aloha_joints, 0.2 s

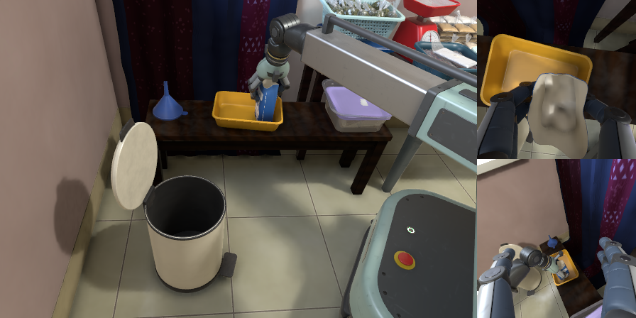R joints 27 118 11 42 -68 63, 599 -284 747, 86 25 -44, 17 -96 -21, 126, tips 0 -75 146, 12 74 147, -12 74 147. L joints -27 88 271 7 -71 64, 714 -202 393, 20 -23 -95, -79 -62 -2, 41, tips 0 34 145, 12 -25 147, -12 -25 146. Torso joints 143. Camera 389 614 934, 32 -66 -68, -87 -49 7
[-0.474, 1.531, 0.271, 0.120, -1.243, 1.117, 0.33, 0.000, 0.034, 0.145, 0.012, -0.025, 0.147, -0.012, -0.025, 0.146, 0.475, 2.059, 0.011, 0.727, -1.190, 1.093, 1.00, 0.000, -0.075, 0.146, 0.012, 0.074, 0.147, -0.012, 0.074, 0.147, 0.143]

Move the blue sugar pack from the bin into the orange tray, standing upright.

[-0.473, 1.531, 0.270, 0.123, -1.242, 1.116, 0.22, 0.000, 0.028, 0.144, 0.012, -0.020, 0.146, -0.012, -0.020, 0.145, 0.475, 2.059, 0.011, 0.727, -1.190, 1.093, 1.00, 0.000, -0.075, 0.146, 0.012, 0.074, 0.147, -0.012, 0.074, 0.147, 0.144]
